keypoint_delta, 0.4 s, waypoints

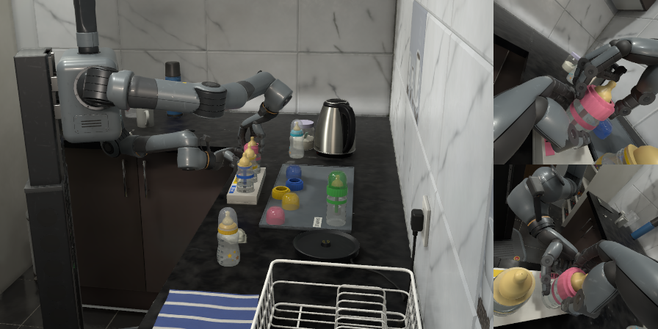R 11 611 2004, 1 100 -1, -78 1 63, 49, tips 16 12 124, 26 77 124, 6 78 124, -13 41 60. L 7 662 2006, 95 26 -17, -18 0 -98, 48, tips 17 -15 124, 26 -79 125, 6 -79 125, -14 -43 56. Base. Camera 727, 0 32 95, 100 1 0

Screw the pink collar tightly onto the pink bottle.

R501502498450500492545498513t505543487i498477494m500477492r500501497 L500501499503498516497498487t504456486i498524495m500522493r500500500 B500500500
